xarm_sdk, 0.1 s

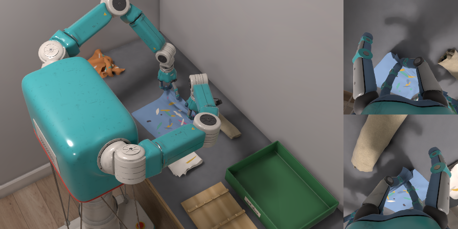R 512 -4 68, 5 2 -100, -100 -3 -5, 0, tips 0 3 120, 75 0 122, 0 16 120, -75 0 122. L 499 201 70, 7 -1 -100, 100 2 7, 0, tips 0 7 121, 76 0 122, 0 -5 119, -75 0 122. Base. Camera -270 -937 1484, 37 53 -76, 83 -55 2
right.set_servo_cartesian([512.3, -4.0, 68.0, -177.0, 1.2, -88.3])
right.set_gripper_position(0)
right.move_thumb(0.0, 3.4, 119.9)
right.move_index(75.2, 0.0, 121.7)
right.move_middle(0.0, 16.3, 120.5)
right.move_ring(-75.1, 0.0, 121.8)
left.set_servo_cartesian([499.0, 200.8, 70.2, 176.0, 0.5, 91.4])
left.set_gripper_position(0)
left.move_thumb(0.0, 7.1, 120.7)
left.move_index(75.6, 0.0, 122.2)
left.move_middle(0.0, -5.1, 118.8)
left.move_ring(-75.3, 0.0, 121.7)
base.move(0.0, 0.0, 0.0)

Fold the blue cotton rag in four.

right.set_servo_cartesian([496.0, -5.7, 77.1, -175.0, 1.2, -87.3])
right.move_thumb(0.0, 14.3, 111.9)
right.move_index(74.9, 0.0, 121.8)
right.move_middle(0.0, -2.0, 110.5)
right.move_ring(-75.5, 0.0, 122.0)
left.set_servo_cartesian([479.8, 198.8, 78.2, 174.5, 0.4, 92.3])
left.move_thumb(0.0, -3.9, 113.3)
left.move_index(75.7, 0.0, 121.8)
left.move_middle(0.0, 9.5, 109.1)
left.move_ring(-75.0, 0.0, 121.9)
base.move(0.2, 0.0, 0.0)
